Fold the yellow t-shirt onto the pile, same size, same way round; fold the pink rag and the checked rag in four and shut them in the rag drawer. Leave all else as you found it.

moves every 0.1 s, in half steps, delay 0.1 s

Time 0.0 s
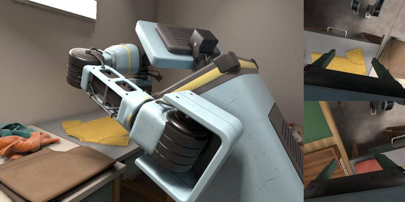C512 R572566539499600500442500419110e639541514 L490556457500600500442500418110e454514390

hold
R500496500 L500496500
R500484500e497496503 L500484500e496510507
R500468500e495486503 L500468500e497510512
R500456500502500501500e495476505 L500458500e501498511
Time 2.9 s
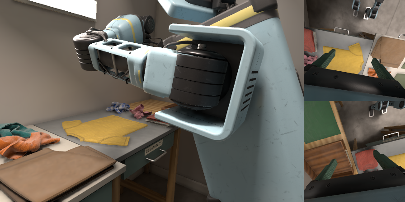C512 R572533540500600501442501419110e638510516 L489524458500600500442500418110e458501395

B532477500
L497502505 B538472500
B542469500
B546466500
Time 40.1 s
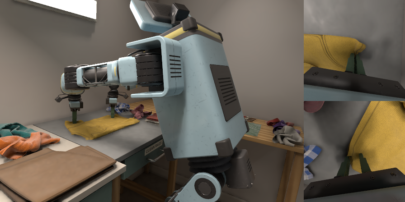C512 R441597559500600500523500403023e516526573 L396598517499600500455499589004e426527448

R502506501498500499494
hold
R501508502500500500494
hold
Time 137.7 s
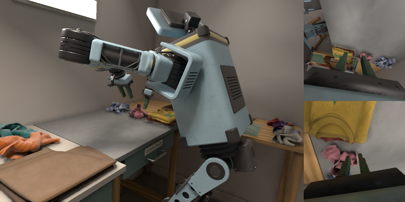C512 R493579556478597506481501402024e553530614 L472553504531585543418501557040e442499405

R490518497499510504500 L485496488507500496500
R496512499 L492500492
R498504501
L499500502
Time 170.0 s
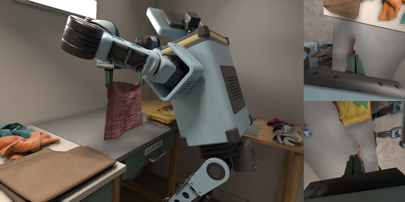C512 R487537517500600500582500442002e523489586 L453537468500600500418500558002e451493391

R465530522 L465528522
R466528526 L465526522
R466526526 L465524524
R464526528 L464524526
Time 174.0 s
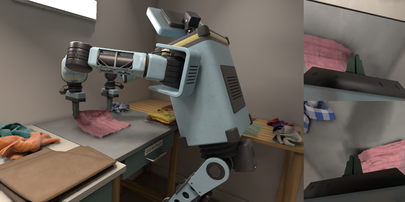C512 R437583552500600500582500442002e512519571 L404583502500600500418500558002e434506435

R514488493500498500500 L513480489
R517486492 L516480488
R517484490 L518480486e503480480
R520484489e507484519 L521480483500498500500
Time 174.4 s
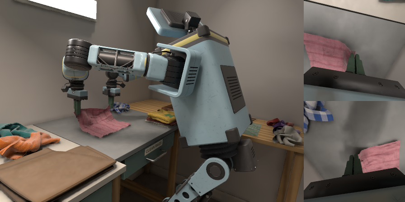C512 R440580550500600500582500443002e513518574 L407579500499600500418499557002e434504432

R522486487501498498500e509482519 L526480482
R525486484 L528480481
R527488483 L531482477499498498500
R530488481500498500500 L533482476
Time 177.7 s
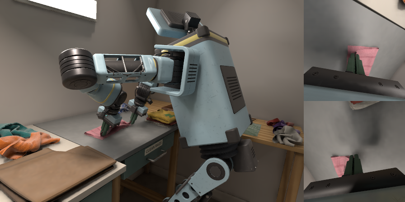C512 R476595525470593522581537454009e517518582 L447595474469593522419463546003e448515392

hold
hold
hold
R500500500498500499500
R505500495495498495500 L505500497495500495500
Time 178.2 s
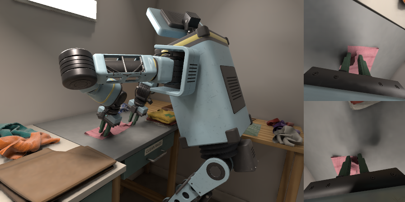C512 R476595525470593522581537454022e517518582 L447595474469593522419463546022e448515392

R510496492492498490500 L510498492490498489500
R515488492488500484500 L511488489488498484500
R516478494486500482500 L510478486486500482500
R513470499488502484500 L507468489488500482500
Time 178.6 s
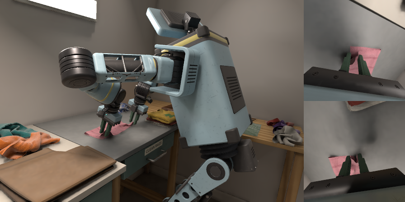C512 R478594524476596516583529453022e518518584 L449594472476596516417471547022e447513393

R507464504489504487500 L502464494490500485500
R503460505491506487500 L497460495491500487500
R503460505491506487500 L497458497493500488500
R501460502490504489500 L497460495493500488500
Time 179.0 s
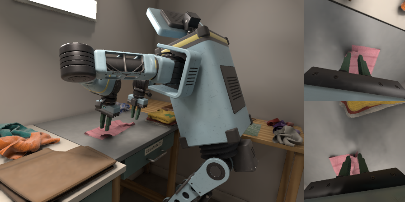C512 R480586524487599509584515448022e520515588 L449586470487599508414485549022e447510392

R501460502492506490500 L499460498492500490500
R501460502494506490500 L498460499492500490500
R501464502494504492500e505480505 L498464499492500490500
R501470502494504492500 L499470498494500492500
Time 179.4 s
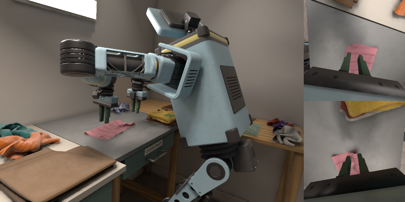C512 R480577525496600503583505444022e522512590 L449577470496600503413495550022e447507393

R499476502495502495500 L500476500495500495500
R500488500 L500488500
hold
hold
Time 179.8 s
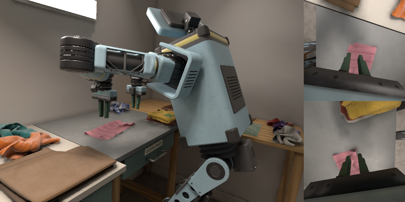C512 R480572525499600500582500443022e522510591 L449572470500600500413500550022e447505394

R500500500 L500500500
R500500500500500500504 L500500500500498500518
R501504502498502501500 L500502500500494500500
R503506503495502503500 L502506501500488500500
R505508505493500504500 L502508501500482500500
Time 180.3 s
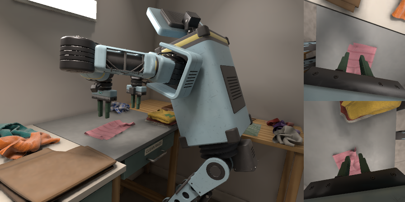C512 R480573525499600499582500443026e523510591 L449572469500600500412500548039e447505394

R505510505490500506500 L504508501500480500500
R505512505490500508500 L504508501500478500500
R505512503490500508500 L504510501500476500500e498496501
R505514505490500508500 L504512499500472500500
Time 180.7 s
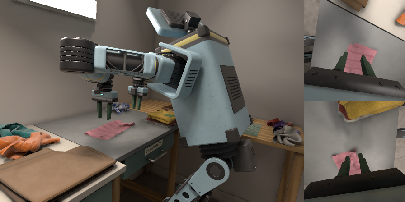C512 R481575526495600493582500443026e526513595 L450574470500600500406500535040e447506394

R505516505487500509500 L504512499500470500500
R503514503487500511500 L504512501500468500500
R503518503485502508500e529518522 L506514502500468500500
R501520502485502508500 L506514500500466500500
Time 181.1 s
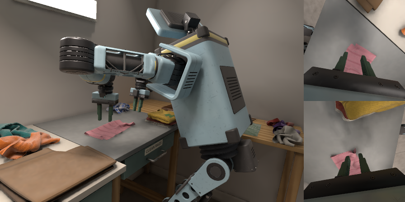C512 R482578527488598484582500443026e531518601 L450577470500600500401500514040e446506394

R502518501485500510500 L506514500500466500500
R504522499485500510500 L506514500500464500500
R501518502487500511500 L504512501500464500500
R501520502487500511500 L506514502500464500500
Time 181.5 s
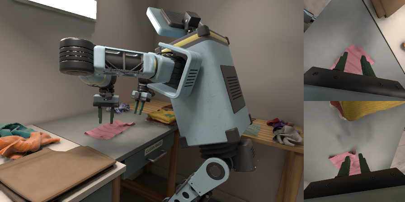C512 R483582528481594473582500442026e538523606 L452580470500600500401500487040e446506395

R500520500489500510500 L506516500500464500500
R499520498 L506514500500466500500
R499520496498500501500 L504514501500466500500
R497520495 L504514501500466500500
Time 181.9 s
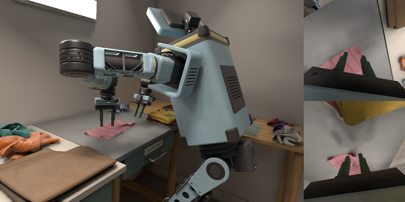C512 R483586528476591466582500442026e543528608 L453583470500600500408500461040e445508396

R495520495 L504512501500466500500
R493520494 L506512500500468500500
R494518492 L506512500500470500500
R494518490 L504512501500472500500e497498505
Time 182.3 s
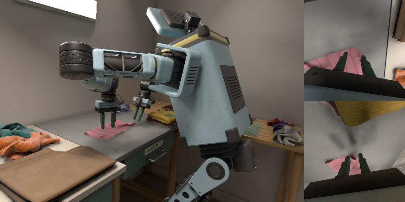C512 R482591527476591465582500442026e542531607 L454586470500600500420500439040e445510396

R496518493 L504510501500474500500
R496516493 L502508499500476500500
R494512492 L504508499500480500500
R494510492 L502508501500482500500
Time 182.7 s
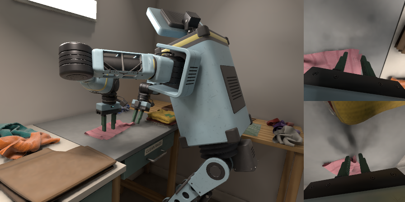C512 R481594525476591465582500442026e541534605 L455588470500600500434500425040e445510397

R495508495 L502506501500486500500
R499506498 L502504501500492500500
hold
L500500500
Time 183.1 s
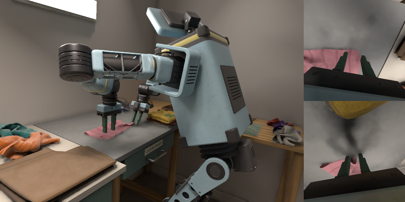C512 R480596524476591465582500442026e540535604 L455589470500600500442500418040e444511398

hold
R500500500500500500497
hold
R500500500500500500497
hold
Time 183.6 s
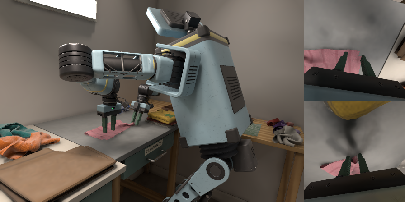C512 R480596524476591465582500442023e540535604 L455589470500600500442500418040e444511398

R500500500500500500497
hold
R500500500500500500497
hold
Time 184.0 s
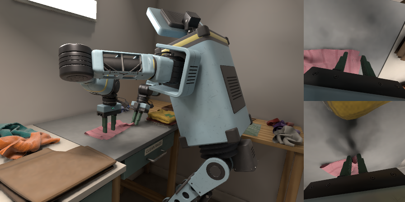C512 R480596524476591465582500442018e540535604 L455589470500600500442500418040e444511398

R500500500500500500497
hold
R500500500500500500497
hold
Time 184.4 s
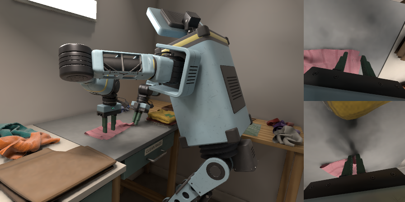C512 R480596524476591465582500442012e540535604 L455589470500600500442500418040e444511398

R500500500500500500497
hold
hold
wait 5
R503498497499496496500
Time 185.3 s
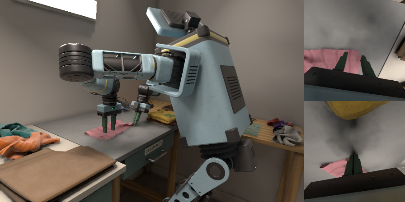C512 R480596524476591465582500442002e540535604 L455589470500600500442500418040e444511398

R508498492498492493500
R511498489496488491500e490490497
R514498487496484491500
R514498487494482490500
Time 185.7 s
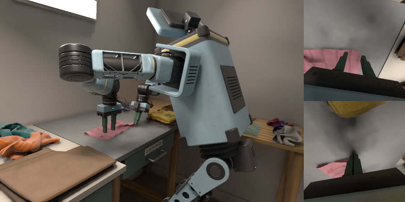C512 R482596522482591463585495447002e539534603 L455589470500600500442500418040e444511398

R516498486495482488500
R515498490497486489500
R511498490498490493500
R505498495497494495500
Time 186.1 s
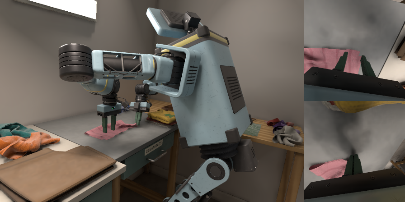C512 R485596520494591459590487458002e537534602 L455589470500600500442500418040e444511398

hold
R500500500
hold
hold
R500500500500502494500
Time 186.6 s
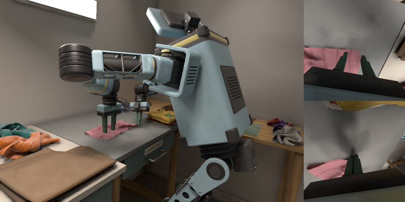C512 R485596519497590458590485460002e536534601 L455589470500600500442500418040e444511398

R502498501499504487500
R502496501498506483500
R502496501499508479500
R502496499498510475500
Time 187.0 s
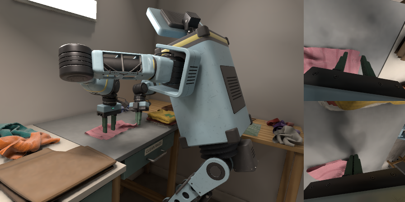C512 R486595519503590457588477458002e535534600 L455589470500600500442500418040e444511398

R502496499498512470500
R502496499496512468500
R504496499496512468500
R504496499498512468500
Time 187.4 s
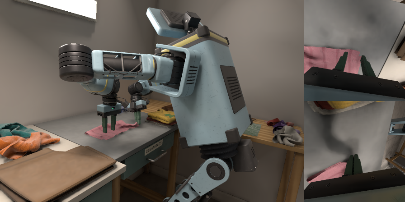C512 R486594519518587455577459451002e532535597 L455589470500600500442500418040e444511398

R502494499498512470500
R502494499498512470500e486500484
R504496501498512470500
R502496501499510473500
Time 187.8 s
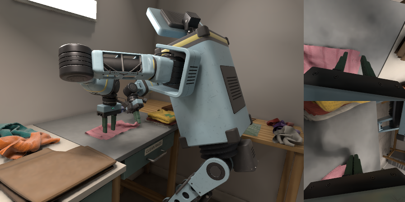C512 R487593518533581451561442446002e529536593 L455589470500600500442500418040e444511398

R502498501498510475500
R502496499497508481500
R502498501498506485500
hold
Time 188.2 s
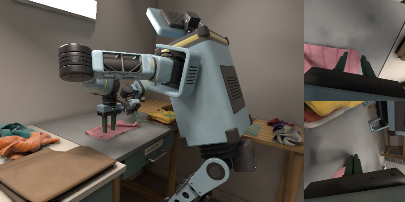C512 R488592518543573447545432443002e527538590 L455589470500600500442500418040e444511398

hold
R501500498500500500500
hold
R500500500500500500534
hold
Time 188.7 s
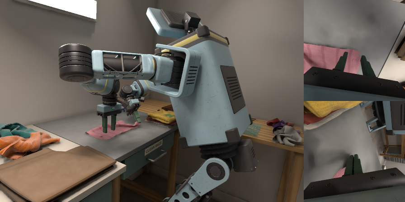C512 R488592518545571446542430442002e527538589 L455589470500600500442500418040e444511398

hold
hold
hold
hold
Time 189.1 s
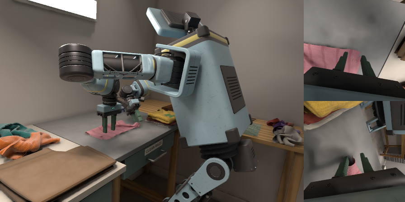C512 R488592518545571446542430442036e527538589 L455589470500600500442500418040e444511398

R502500501
R507498506502500501500
R513494512504502501500
R517492515505502503500
R515492512505502503500
